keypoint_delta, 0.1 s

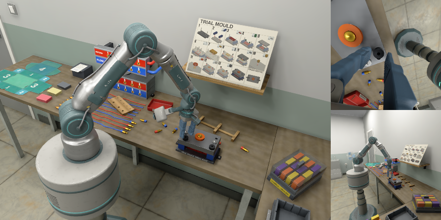R 109 927 1025, -8 100 -4, -89 -9 -45, 37. Camera 1059, 1 60 80, 100 -2 0

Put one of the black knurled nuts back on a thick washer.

R500503500500500500500500500
